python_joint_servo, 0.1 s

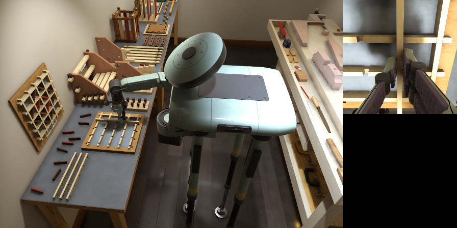R joints 98 99 -84 120 -79 91 23, 559 -249 59, 0 0 -100, 0 -100 0, 9. Torso joints 616. Base. Camera 128 834 1133, 8 -73 -68, -99 -11 -1
arm.servo_j([1.703, 1.729, -1.468, 2.094, -1.386, 1.581, 0.403])
arm.gripper.move(0.009)
torso.move(0.616)
base.move(0.000, 0.000, 0.000)

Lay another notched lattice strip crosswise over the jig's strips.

arm.servo_j([1.701, 1.721, -1.482, 2.100, -1.399, 1.571, 0.407])
arm.gripper.move(0.000)
